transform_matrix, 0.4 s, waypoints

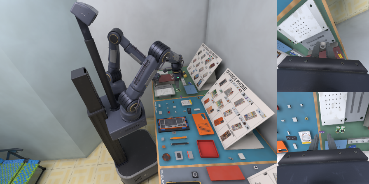R 490 -92 121, 0 0 -100, 43 90 0, 26. L 386 67 105, 29 17 -94, -51 86 0, 19. Base. Camera -53 -865 766, 22 79 -57, 90 -39 -19
right matrix: -0.904 0.428 0.001 0.490 0.428 0.904 0.002 -0.092 0.000 0.002 -1.000 0.121; gripper: 0.026
left matrix: -0.810 -0.510 0.290 0.386 -0.480 0.860 0.170 0.067 -0.337 -0.002 -0.942 0.105; gripper: 0.019
base: 0.000 0.000 0.000

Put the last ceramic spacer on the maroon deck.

right matrix: -0.908 0.419 0.001 0.490 0.419 0.908 0.004 -0.092 0.001 0.005 -1.000 0.122
left matrix: -0.941 -0.004 0.338 0.436 -0.003 1.000 0.005 0.159 -0.338 0.004 -0.941 0.109; gripper: 0.000
